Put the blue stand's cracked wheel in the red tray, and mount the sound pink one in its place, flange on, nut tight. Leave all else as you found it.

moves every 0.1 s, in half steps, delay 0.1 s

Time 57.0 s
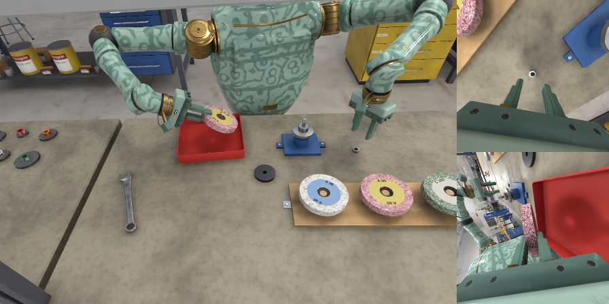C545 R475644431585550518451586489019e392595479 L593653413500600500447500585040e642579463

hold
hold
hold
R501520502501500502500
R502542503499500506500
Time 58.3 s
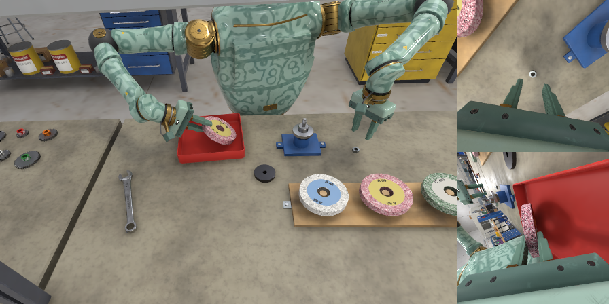C545 R474655432582554517447584489019e392596477 L593653412500600500447500585040e642579463

hold
hold
R501494502
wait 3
R496512501497500510536
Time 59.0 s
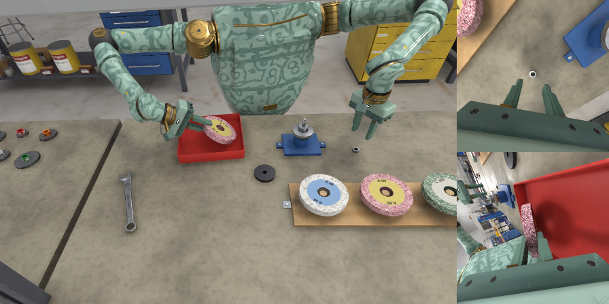C545 R475655432582554517447584489019e392596477 L594653412500600500447500585040e642579463

R492524499496500518500
R486534498495500521500
R486528498496500518500
R486522498496500515500
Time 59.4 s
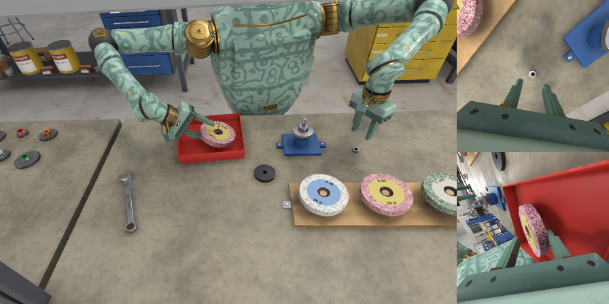C545 R473660431576564516438577487055e392596476 L594653412500600500447500585040e642579463

R483514497498500514500
R480502497498500511500e499500508
R478486497498500507500
R469458495499500506500
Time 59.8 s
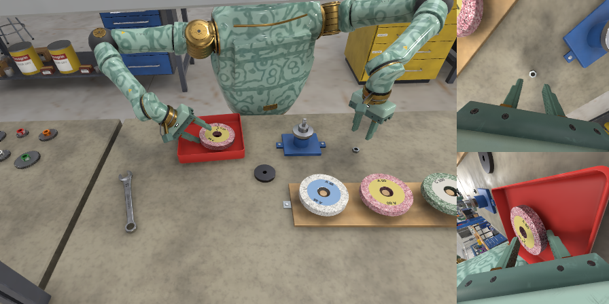C545 R468662430569571514431571485055e392596478 L594653412500600500447500585040e642579463

R462436493499500506500
R462432493
R468442494500500503500
R480466497
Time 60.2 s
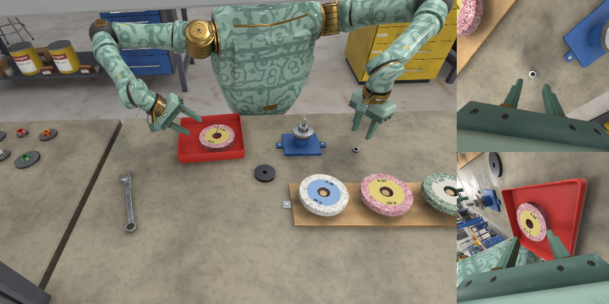C545 R461649429567573514429568485055e392591484 L594653413500600500447500585040e642579463

hold
R501498502500498500500
hold
hold
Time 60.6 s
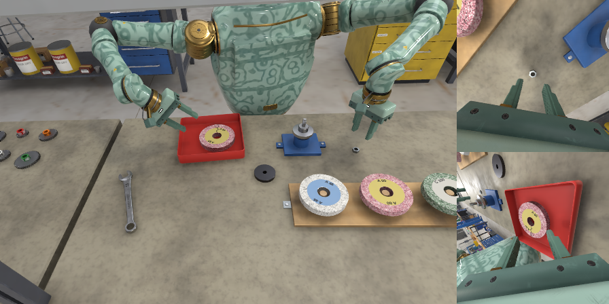C545 R460647429567573514428568485055e392591484 L594653412500600500447500585040e642579463

hold
hold
R498500501
R498502501
hold
R500500500
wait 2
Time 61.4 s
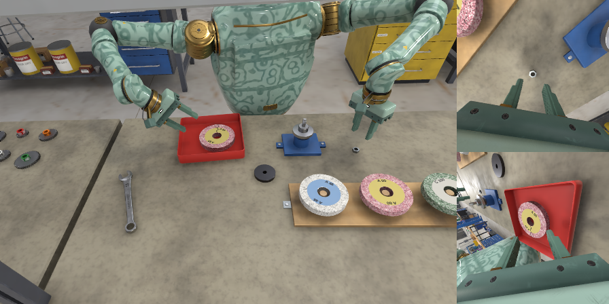C545 R460648429567573514428568485055e392591484 L594653412500600500447500585040e642579463

L500500500500498500500
L498504494497492502500
L497508482490482507500
L495514469485468513500
L495520456481456521500
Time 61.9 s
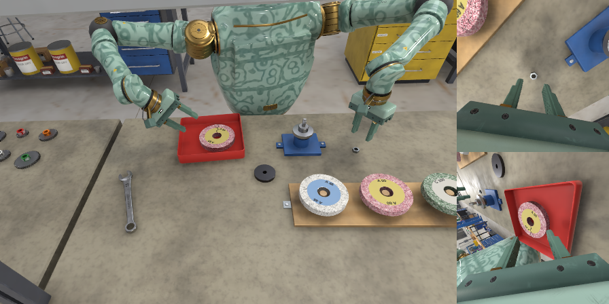C545 R460648429567573514428568485055e392591484 L593654410497600496439501579040e643581463

L496522444477446529500
L498522432472436536500
L501518423470428544500
L507512418469426552500
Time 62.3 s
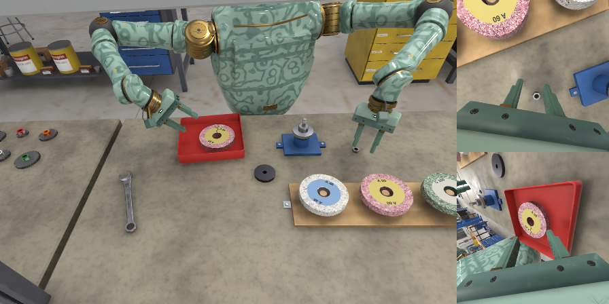C545 R460648429567573514428568485055e392591484 L592659399484596478416498554040e646587465

L515506419469426560500
L523500426470430567500
L528490437472436573500e528548534
L533484451475444575500e527542540
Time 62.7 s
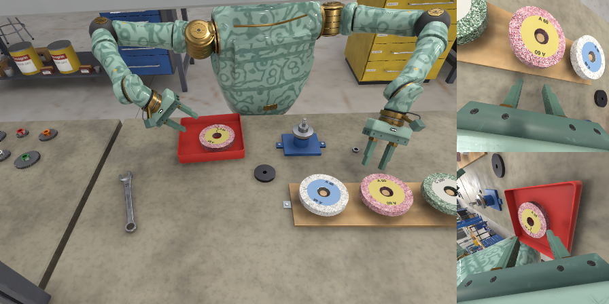C545 R460648429567573514428568485055e392591484 L596660381465575443409460503040e653599471

Re498506501 L534480465478454575500e523542538
L534480482480464574500e522544541
L533480498485476571500e519538543
L530482510488486565500e517534537
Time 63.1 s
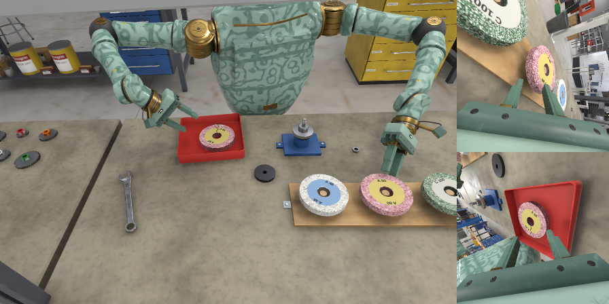C545 R460648429567573514428568485055e392592484 L602656375455544422443419487040e657607479

L525486521493492558500e514530537
L519486526497498550500e511524532
L514490527500502540500e509518526
L509494523500502530500
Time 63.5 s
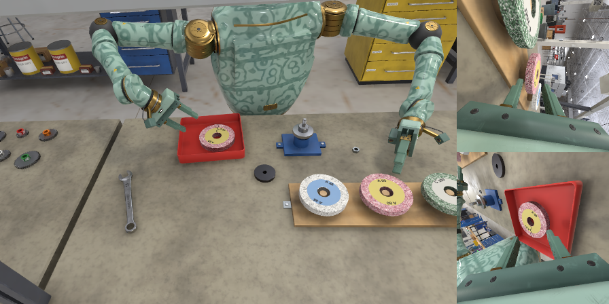C545 R460648429567573514428568485055e392592484 L607653379446521418480403488040e660612485

L506498515500502520500
L501498509500502510500
hold
L498498501
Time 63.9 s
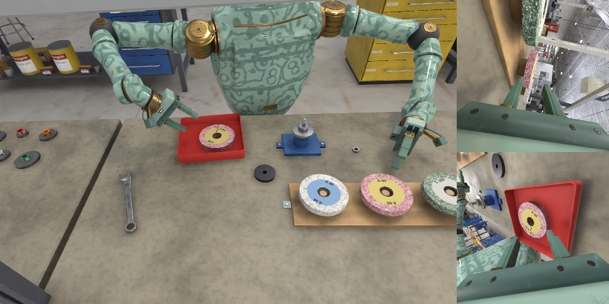C545 R460648429567573514428568485055e392592484 L609653381443514419492401488040e660613487

hold
hold
L486508481497500502506
L469516458494500505500
L459520443494500505500
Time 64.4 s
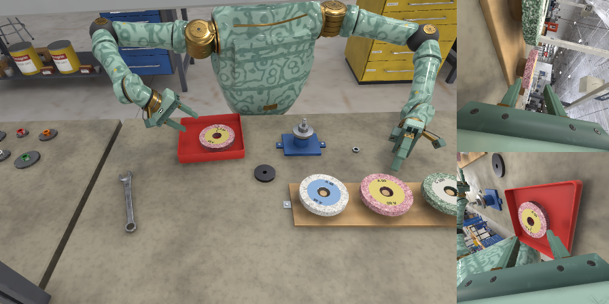C545 R460648429567573514428568485055e392592484 L606654379442512419493401490046e659614485

L457514442495500504500
L465508456
L478502469
L491500487
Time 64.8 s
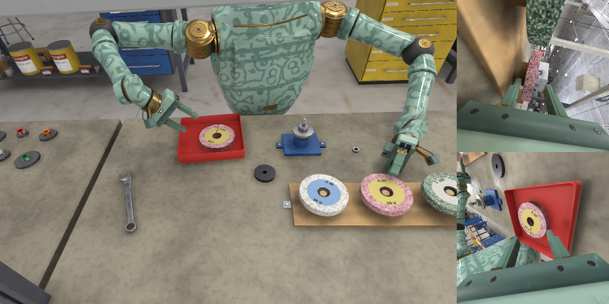C545 R460648429567573514428568485055e392592484 L598657367442509419495400493046e652620473

hold
L500500500
L500500500500498500460
L500500500500500500460
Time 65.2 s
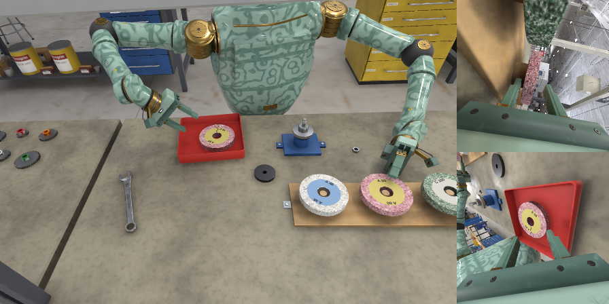C545 R460648429567573514428568485055e392592484 L598657367442509419495400493046e651621473

L501498502500500500460
L500496500500500500481
hold
hold
hold
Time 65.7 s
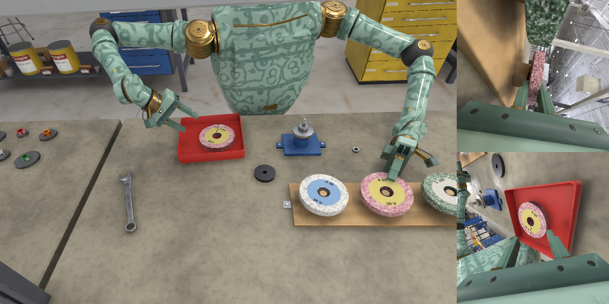C545 R460648429567573514428568485055e392592484 L598657367442509419495400492019e651621473

hold
R506476498500500500530 L501478502
R516458491500500503500 L501454502498500501500
R541468475495498514500 L500424500491500504500
R565494460493496528500 L496412505486502508500
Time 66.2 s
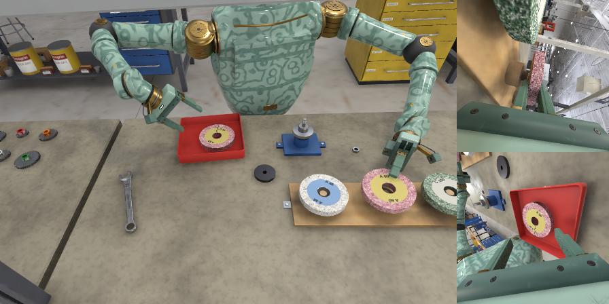C545 R464642426564576514426565484085e392593480 L598649367443508419495400493019e653617474

R583512447492496533500 L484422522487510509500
R587518443491498531500 L469446542490520507500
R587520443490498530500e566578353 L454472563495528504500
R589518442491498531500e587558355 L446488579497534502500
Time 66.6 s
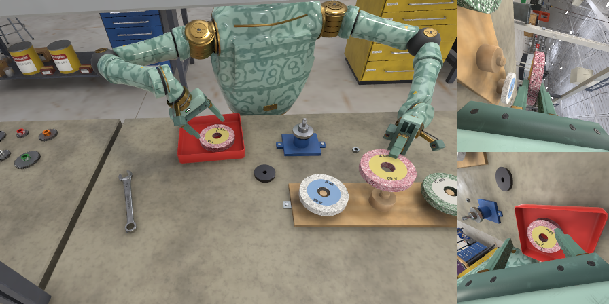C545 R482646414544589510413545479085e400610451 L592638375433501426499400499019e656611477

R589518442489498533500 L443498584500536503500
R589518442489496533500 L444498586500536503500
R587518443491496531500 L442498587498536501500
R587518443492496533500 L441498588498538501500
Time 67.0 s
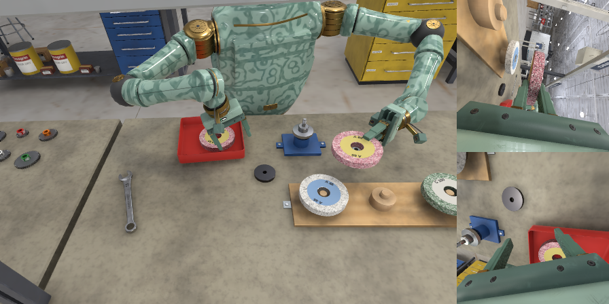C545 R498649403525597506407526475085e417614431 L582638390418501443499400499019e657607479

R585518443490496534500 L442500587498538501500
R580520447491496531500 L443500589500538503500
R554530463493498520500 L445498587500536503500
R526538481495500511500 L445498587501536502500
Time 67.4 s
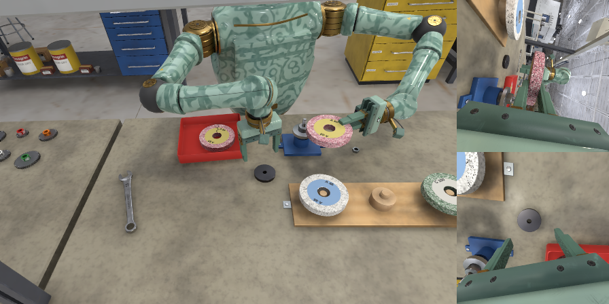C545 R517654392501600501404502472085e447609413 L569638410405501470499400500019e657604479

R505530494 L449498577500532500500
L460498561498526501500
L479498535500516503500
hold
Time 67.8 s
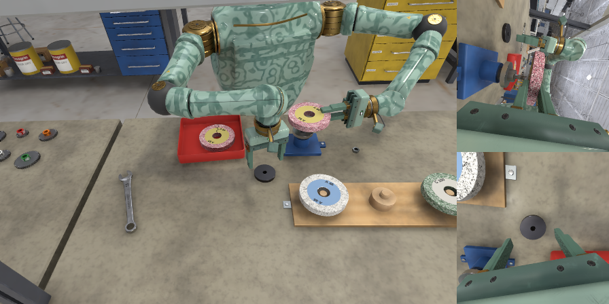C545 R518658391500600500404500472085e449611412 L561638422401501488499400500019e657603478

L500498503
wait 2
L498498501500500503500
L498500501
L492514503
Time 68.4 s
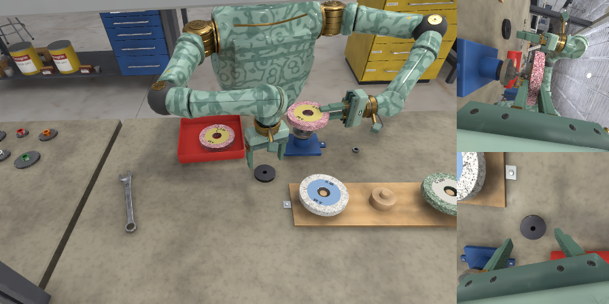C545 R518658391500600500404500472085e449611412 L561638423401501489499400500019e656603477

L486530505500500503500
L489536505
L495534504
L500528503
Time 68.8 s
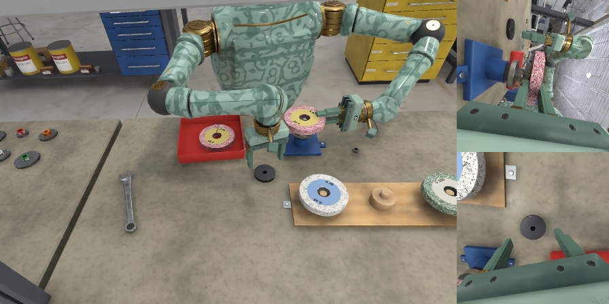C545 R518658391500600500404500472085e449611412 L560644423401500488500400500019e655607476

L500522503
L501522502
L500528503
L500530503
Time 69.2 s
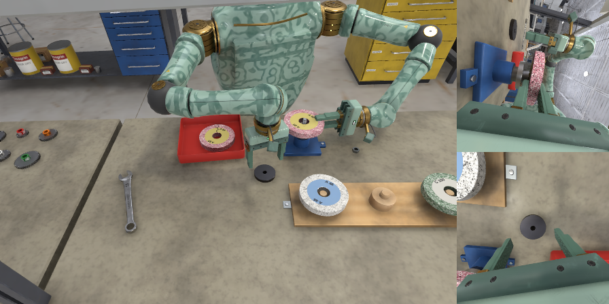C545 R518658391500600500404500472085e449611412 L560647423401495488505400501019e654611475

hold
hold
L498528501
L498526501
L498512501
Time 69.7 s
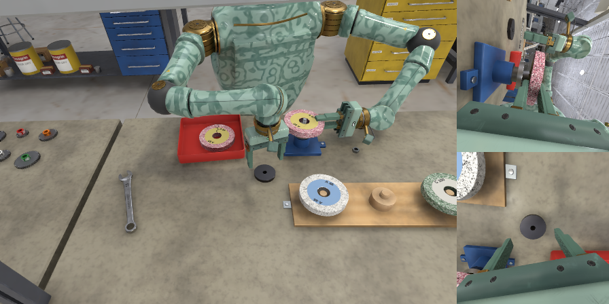C545 R518658391500600500404500472085e449611412 L560647423401493488507400502019e654612475

L498494501
L498478501e505464504
L500462500500500497500e505464504
L501452502e505472506
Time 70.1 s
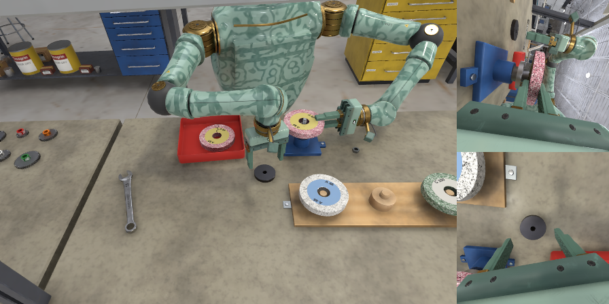C545 R518658390500600500404500472085e449611412 L559646423401500488500400500019e655608475

L500458503e504482509
L498472501e503492508
hold
hold
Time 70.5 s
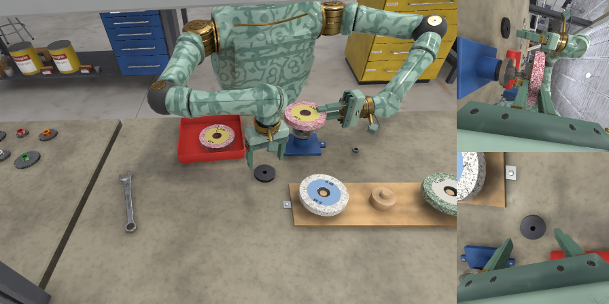C545 R518658391500600500404500472085e449610413 L559638423401500488500400500019e656603477

hold
hold
hold
hold
L501516502
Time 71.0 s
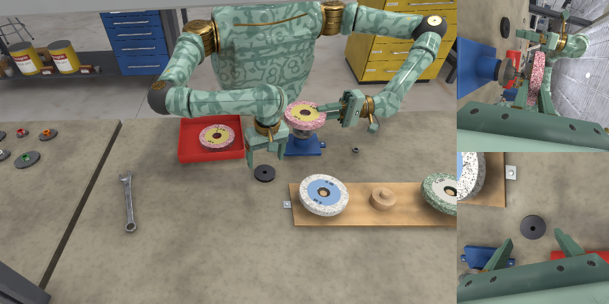C545 R518658391500600500404500472085e449610412 L559638423401500488500400500019e656603477

L502534503
L502538503
L501532502
L500526503
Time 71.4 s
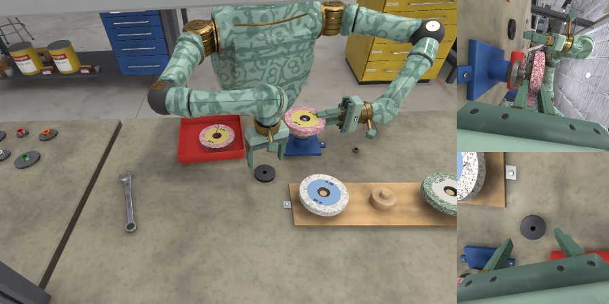C545 R518658391500600500404500472085e449610412 L560645423401500488500400500019e655606476

L500520503
L500518503
L501522504
L501510504500502500500
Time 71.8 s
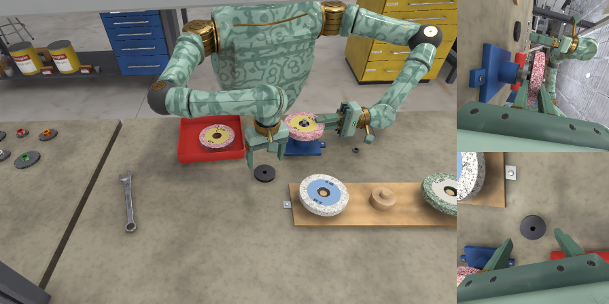C545 R518658390500600500404500472085e449610412 L560650423401500488500400500019e655610475

hold
hold
R500520500 L498500504499502498521
R500542500
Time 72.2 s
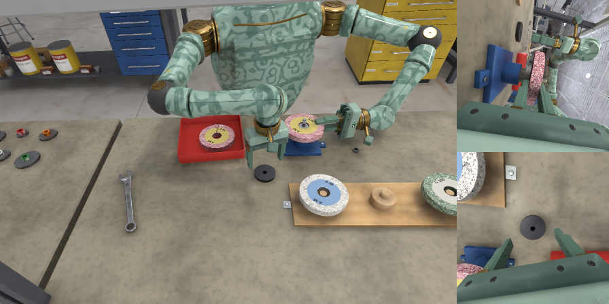C545 R518658390500600500404500472085e449610412 L560651423401500488500400500020e654610475

R498554501 L500500503
R500554500 L506500501
R500542500 L525500504
R500526500500500500460 L548500507
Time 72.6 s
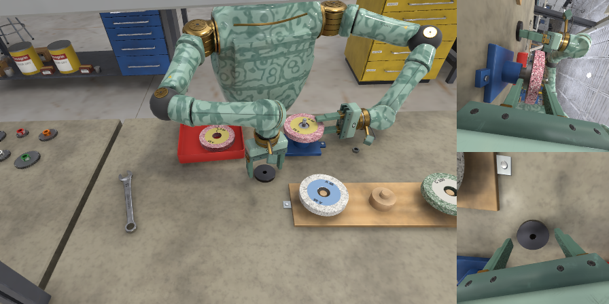C545 R518669390500600500404500472085e449616413 L561651423401500488500400500040e654610474

R501510502499500498460 L559498509
R500502503499500498460 L555498507
R500502503500500500490 L534500505
R498502501500500500490
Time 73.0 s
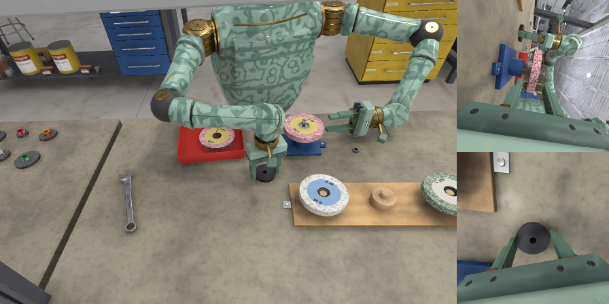C545 R518671390500600500404500472065e449618414 L572651425401500488500400500040e658608481

R498502501500500500490
hold
hold
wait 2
R500476503 L503500498496506488500
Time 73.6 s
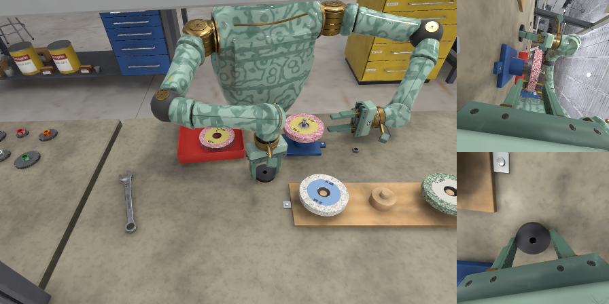C545 R518671390500600500404500472065e449618414 L572651425401500488500400500040e658608481

R502450503 L508502497491514477500e499480491
R506418505 L511500495486518471500e496474488
R511402512 L512502496485518469500e496474491
R519392519 L511502495485518469500e493472488
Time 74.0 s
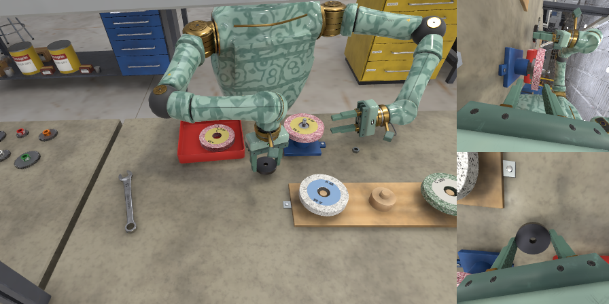C545 R519657391500600500404500472065e450610412 L574651424402518499482402510040e657603479

R527398527 L512504496486518468500e491470484
R545420541 L514504495486518468500e490468483
R561442557 L512502493485518469500e491472487
R572472568 L514504495485518469500e491474487
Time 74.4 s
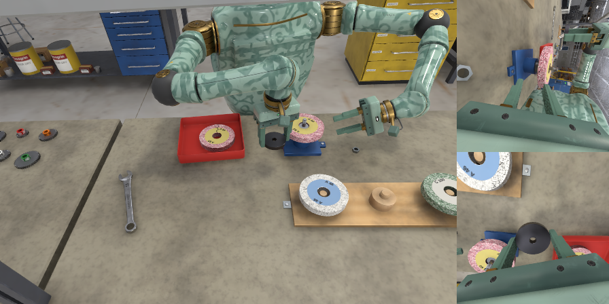C545 R528640399500600500404500472065e458600410 L577653423409540508463410524040e655598476

R579490574 L515502494485518469500
R579502574 L515504494486518468500
R578500569 L514500492486520468500
R565500562 L514502492486520468500e483468483
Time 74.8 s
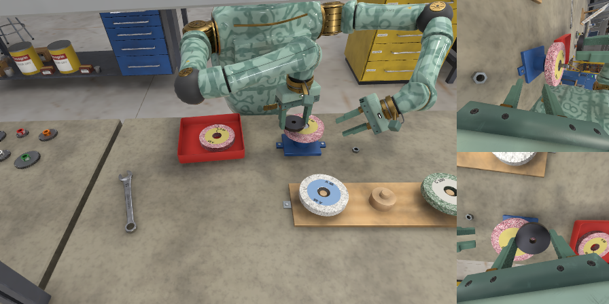C545 R542640412500600500404500472065e470601409 L580653421420558513449422537040e653592473

R550500548 L514500492485518469500e485474486
R526500526 L516500491485518469500e485470489
L516500491485518469500
L516500491486518468500
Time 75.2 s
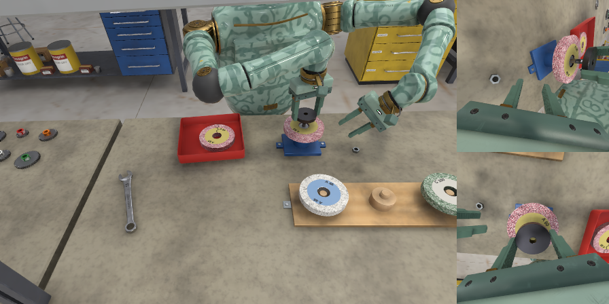C545 R551640420500600500404500472065e481602410 L583654419439578516439442554040e649584469

L516500491486518468500e483478487
L517500490485518469500
R501496502 L519500491485518469500
L517498490486520468500
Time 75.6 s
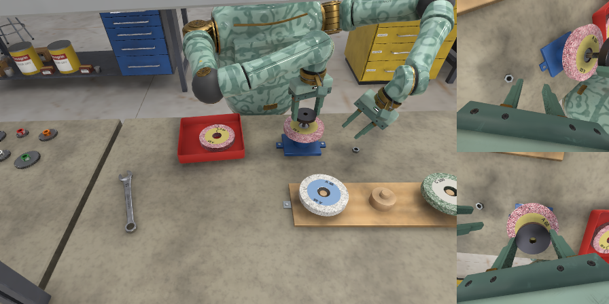C545 R551640420500600500404500472065e481602410 L587654417458590514436460566040e646580467

L517498490486518468500e478478487
L517496490485518469500e480480490
L517496490485518469500e479476491
L518496487485518469500e479482488
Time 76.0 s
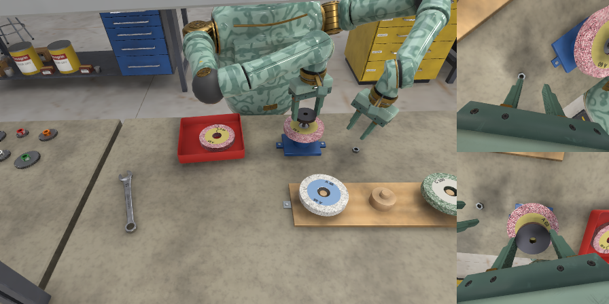C545 R551640420500600500404500472065e481602410 L591654415481598508439482577040e641575465

L515502489486518471500e482488489
L511518495490512480500e488502487
L506530498495506489500e496514488
L502524499e500518490
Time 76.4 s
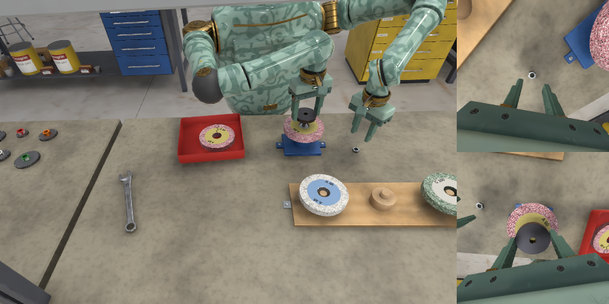C545 R551640420500600500404500472065e481602410 L593657413499600500446499584040e638573462

L500508500e498508494
Le500500500
hold
hold
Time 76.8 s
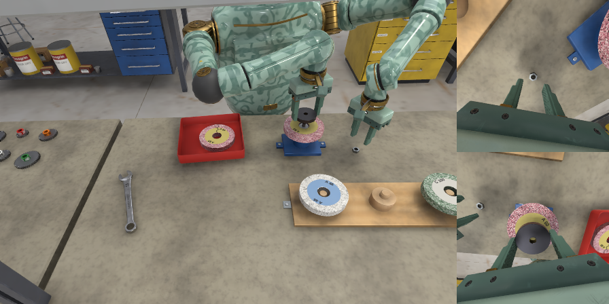C545 R551640420500600500404500472065e481602410 L593658412500600500447500585040e638574461

hold
R498500501
R500502503
R501508502
R501512502
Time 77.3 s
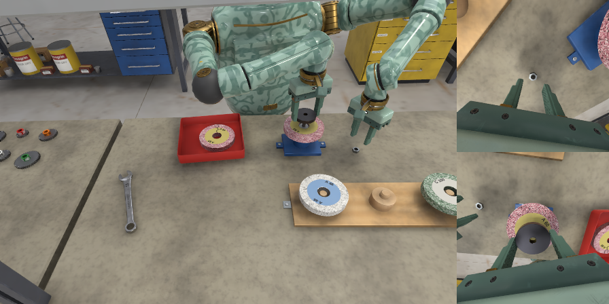C545 R551641420500600500404500472065e481602410 L594658412499600500446500584040e638574462

R500514500
R498512501
R498508501
hold
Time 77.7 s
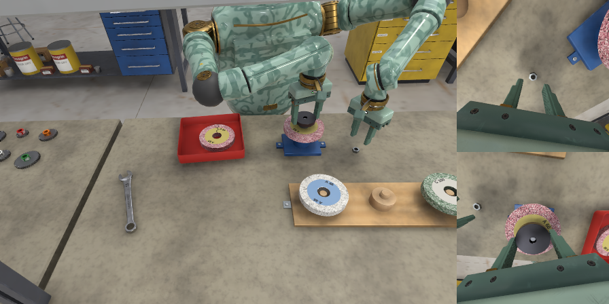C545 R551644420500600500404500472065e481604410 L594659412499600500446500584040e638574462

hold
R500498503
L500502500
R501508502 L500520503
R500516500e501520502 L500540503499502498500e505532489
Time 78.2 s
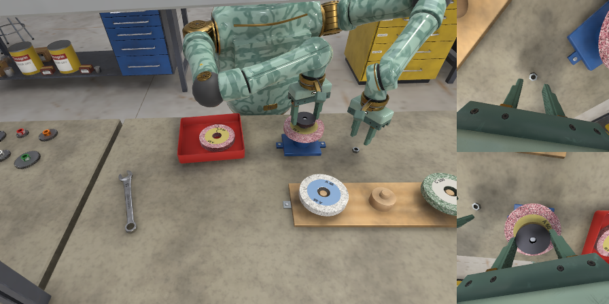C545 R551645420500600500404500472065e481605410 L594660412499600500446500584040e638575461

R498520501 L498550501e509548486
R500516503 L498550501500502500500
R501508502 L500538503
L500524503
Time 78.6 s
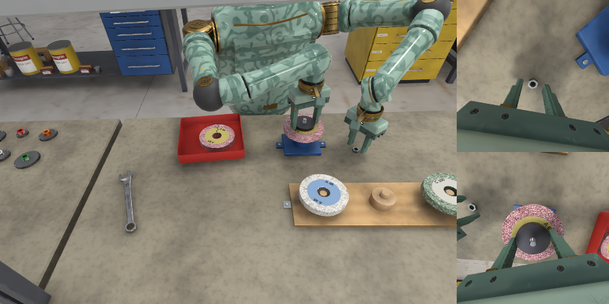C545 R551648420500600500404500472065e481608411 L593670413500600500447500585040e639583459

L500510500
L500504500
hold
R498500501500500500515 L500498503500500500460
